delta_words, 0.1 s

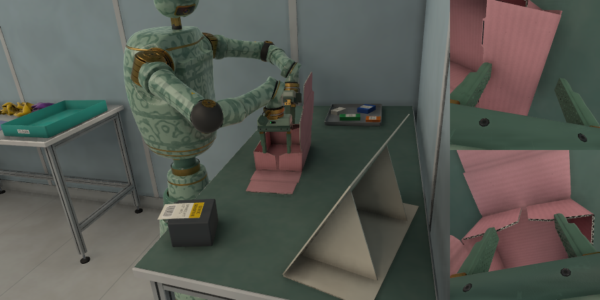R 121 510 1200, 0 100 -1, -95 1 32, 75. L 210 501 1456, -12 93 -34, 30 36 88, 85. Base. Camera 595, -4 38 92, 99 12 0

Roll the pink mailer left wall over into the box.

R down 7 near 1 tipaway 0 open 1 L left 1 down 10 near 6 tipnear 6 tipleft 2 open 1 B500500500
